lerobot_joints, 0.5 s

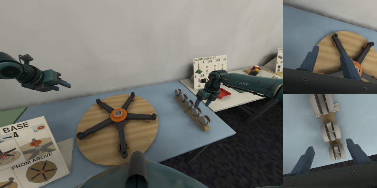R joints 94 55 -110 75 -83 76 6, 517 -404 136, -3 0 -100, 20 -98 -1, 72. L joints 96 79 -87 113 73 -67 51, 512 379 307, 61 0 -79, 19 -97 15, 48. Torso joints 423. Base. Camera 114 -3 581, 77 -3 -64, -4 -100 0
{"right_j1.pos": 93.7, "right_j2.pos": 55.5, "right_j3.pos": -110.1, "right_j4.pos": 74.7, "right_j5.pos": -82.7, "right_j6.pos": 75.7, "right_j7.pos": 6.4, "right_grip.pos": 65, "left_j1.pos": 96.0, "left_j2.pos": 79.1, "left_j3.pos": -86.6, "left_j4.pos": 112.7, "left_j5.pos": 73.2, "left_j6.pos": -67.0, "left_j7.pos": 50.8, "left_grip.pos": 44, "t1.pos": 423.4, "forward.pos": 0.0, "left.pos": 0.0, "turn_left.pos": 0.0}

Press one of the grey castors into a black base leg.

{"right_j1.pos": 91.3, "right_j2.pos": 53.9, "right_j3.pos": -110.0, "right_j4.pos": 70.6, "right_j5.pos": -83.0, "right_j6.pos": 73.6, "right_j7.pos": 1.1, "right_grip.pos": 65, "left_j1.pos": 96.0, "left_j2.pos": 79.1, "left_j3.pos": -86.6, "left_j4.pos": 112.7, "left_j5.pos": 73.2, "left_j6.pos": -67.0, "left_j7.pos": 50.8, "left_grip.pos": 44, "t1.pos": 423.4, "forward.pos": 0.0, "left.pos": 0.0, "turn_left.pos": 0.0}
